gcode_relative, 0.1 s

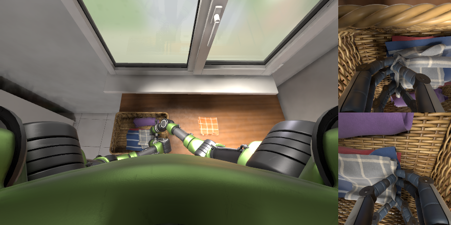R 295 112 45, -7 14 -99, 12 -98 -15, 0, tips 0 -5 145, 12 11 145, -12 8 147. L 218 110 45, 13 7 -99, 14 99 9, 0, tips 0 4 144, 12 -9 144, -12 -6 147. Base. Head 0 69. Camera 88 1 1071, 36 0 -93, 0 -100 0

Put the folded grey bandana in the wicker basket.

T1 G91 G1 X0.0 Y-0.9 Z0.9
T1 M100 (thumb) 0.0 -7.1 3.9
T1 M100 (index) 0.0 5.1 2.1
T1 M100 (middle) 0.0 5.8 2.6
T2 G91 G1 X0.0 Y0.1 Z0.9
T2 M100 (thumb) 0.0 6.4 3.4
T2 M100 (index) 0.0 -4.5 1.4
T2 M100 (middle) 0.0 -6.2 3.0
